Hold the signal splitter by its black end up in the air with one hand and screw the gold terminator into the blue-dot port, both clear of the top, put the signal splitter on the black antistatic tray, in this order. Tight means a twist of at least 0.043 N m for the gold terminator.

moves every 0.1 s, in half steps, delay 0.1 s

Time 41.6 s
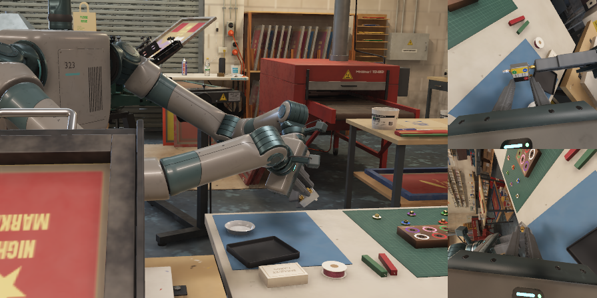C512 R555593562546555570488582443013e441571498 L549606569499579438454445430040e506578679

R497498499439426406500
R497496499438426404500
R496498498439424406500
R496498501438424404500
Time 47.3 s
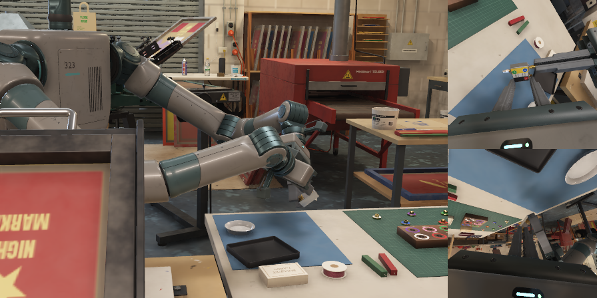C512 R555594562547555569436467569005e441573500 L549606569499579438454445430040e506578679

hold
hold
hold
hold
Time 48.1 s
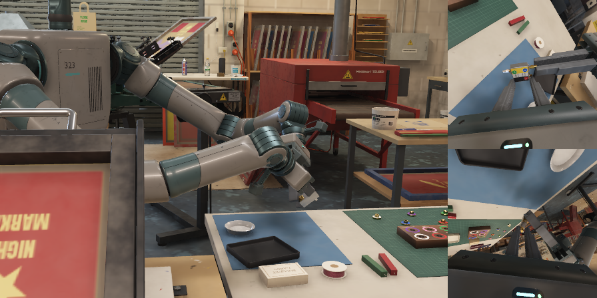C512 R555594562546555569443459571013e441573500 L549606569500579438454445430040e506578679

R497498499492490488500
R497496499475468459500
R497498499456446431500
R497498499443432413500
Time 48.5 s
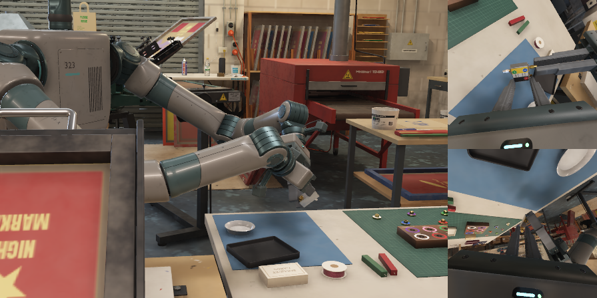C512 R555594562546555570427479565013e441573499 L549606569499579438454445430040e506578679

R497498499439426406500
R497496499438424404500
R497496499437424403500
R497496499437426403500
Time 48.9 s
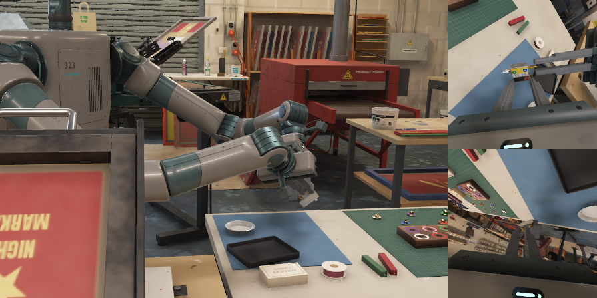C512 R555594562546555570415549517013e441572499 L549606569499579438454445430040e506578679

R497498499437426403500
R497498499438424404500
R497498499438424404500
R497498499438424404500
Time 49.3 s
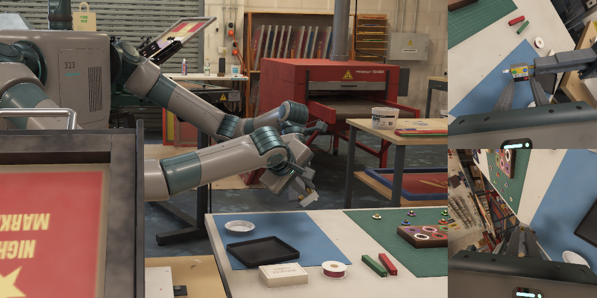C512 R555594562546555570450581469013e441571498 L549606569499579438454445430040e506578679

R496498501439424403500
R496496501439424403500
R497496499437424403500
R497498499437426403500e504504507
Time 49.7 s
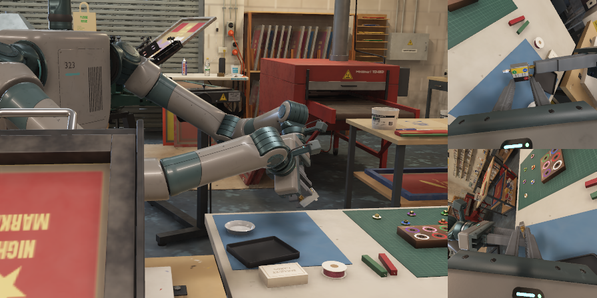C512 R555594562546555570518571432013e441571498 L549606569499579438454445430040e506578679

R497498499437426403500
R496498501438424404500
R497496499438424404500
R497496499438424404500
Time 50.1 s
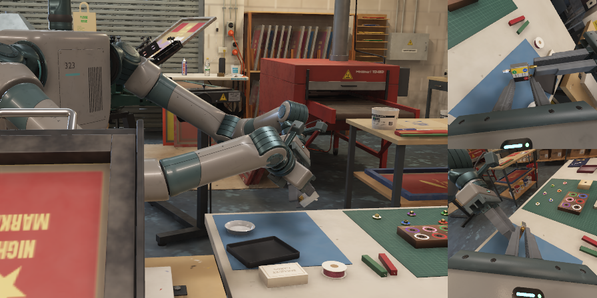C512 R555594562546555569574519436013e441571498 L549606569499579438454445430040e506578679

R497498499438424404500
R497498499438424404500
R497498499438424404500
R497498499438424404500
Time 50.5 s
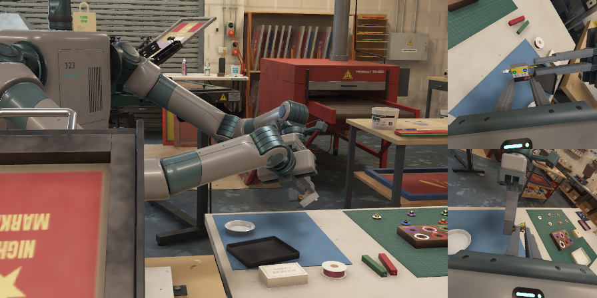C512 R555594562546555570587455478013e441571498 L549606569499579438454445430040e506578679

R497498499437424403500
R497498499437424403500
R497498499439424403500
R497498499438424404500
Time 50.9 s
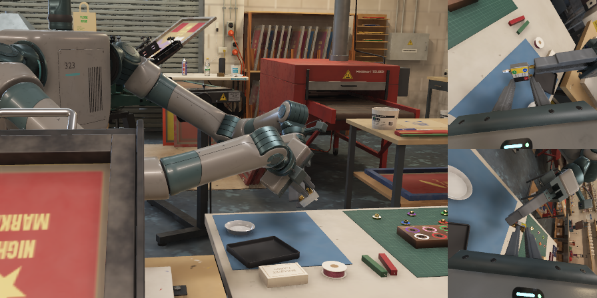C512 R555594562546555570547418534013e441570497 L549606569499579438454445430040e506578679

R498498501442432411500
R499500506455446429500
R502502506470464452500
hold
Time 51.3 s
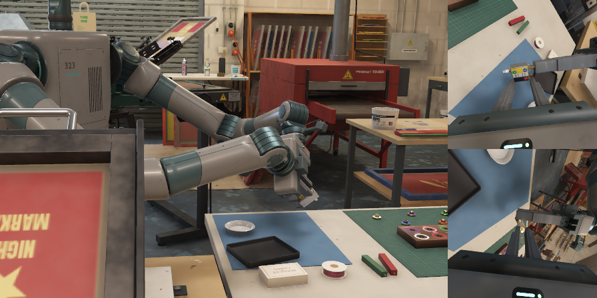C512 R555594563546555570494423564013e441570498 L549606569499579438454445430040e506578679

R499500503493492490500
hold
R496498501
hold
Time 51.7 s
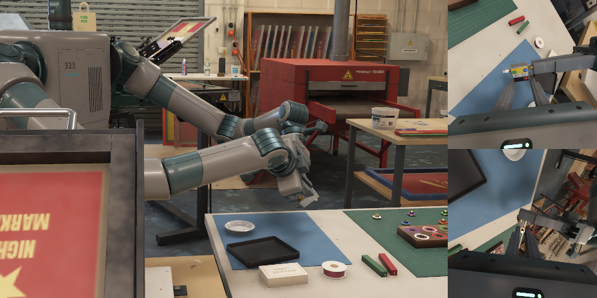C512 R555594563546555570489426566013e442570498 L549606569499579438454445430040e506578679

R497498499500500500487
R497498499
hold
hold
R497498499501502502500
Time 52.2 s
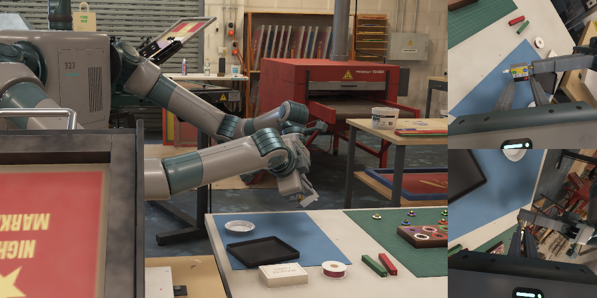C512 R555594563546555570489426566007e442570498 L549606569499579438454445430040e506578679

R497498499518522527500
R497498499539546558500e504504509
R497498499554566584500
R497498499562574596500
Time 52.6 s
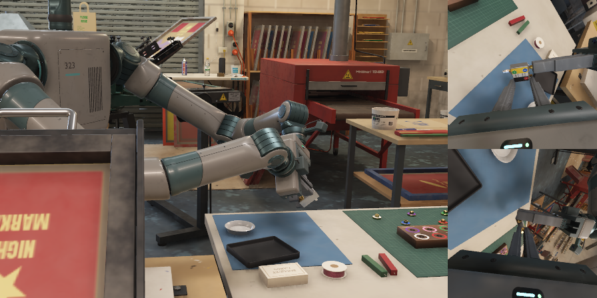C512 R555594563546555570513418556007e441571498 L549606569499579439454445430040e506578679

R497498499564578599500
R497498499566578601500
R497498499566580601500
R497498499566580601500e504506509
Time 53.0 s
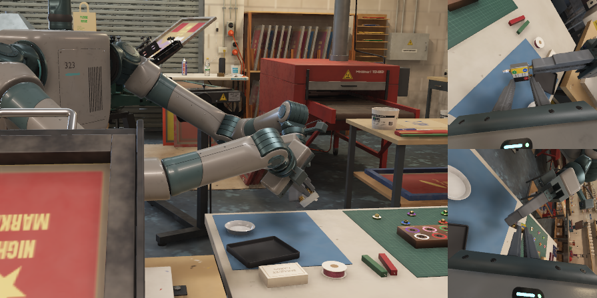C512 R555594563546555570573432506007e442571498 L549606569499579439454445430040e506578679

R497498499566580601500
R497498499566578601500
R497498499566578601500
R496498501566580601500
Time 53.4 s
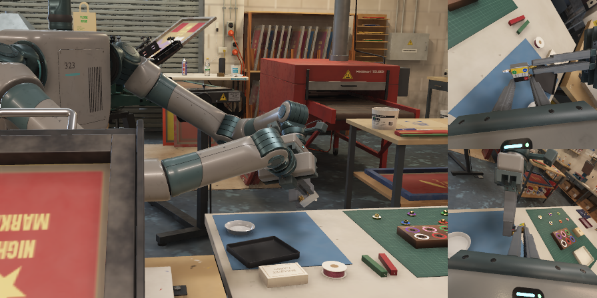C512 R555594563546555570587490451007e442571499 L549606569499579439454445430040e506578679

R496498501566580601500
R496498501566580601500
R496498501566578601500
R497498499564578599500
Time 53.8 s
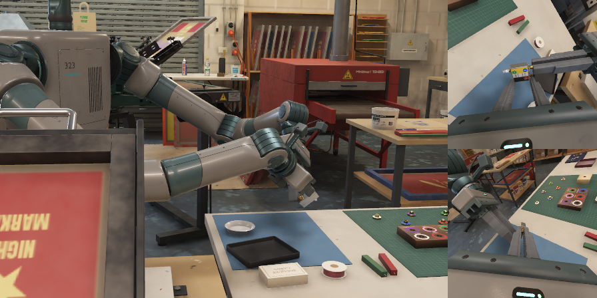C512 R555594563546555570543555428007e441572499 L549606569499579439454445430040e506578679

R497498499557568587500
R496498501545554571500
R496498501536544557500
R496498501532538551500e504502509
